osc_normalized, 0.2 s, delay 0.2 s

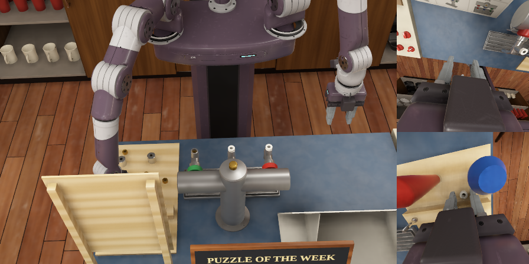R 505 -346 28, 21 0 -98, 0 -100 0, 33. L 352 315 318, -1 0 -100, -1 -100 0, 44. Base. Camera 1235 -33 1326, -64 -4 -76, 0 100 -5

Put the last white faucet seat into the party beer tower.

[0.000, 0.000, 0.000, 0.000, 0.000, 0.000, 0.29, 0.000, 0.000, 0.000, 0.000, 0.000, 0.000, 0.07, 0.000, 0.000, 0.000]
